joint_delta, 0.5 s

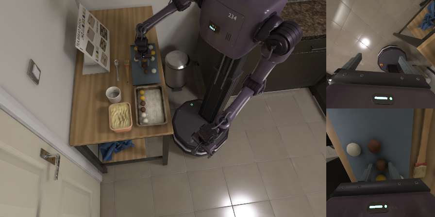R joints -33 34 20 85 -56 -41 -6, 218 -465 830, 0 1 -100, 77 -64 0, 45. L joints -5 -1 6 97 -18 -92 11, 423 239 926, 0 0 -100, 0 -100 0, 110. Torso joints 945. Base. Camera 824 370 2014, -34 -35 -87, -73 68 1

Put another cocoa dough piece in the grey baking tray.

R505501488486516505485481 B500500500
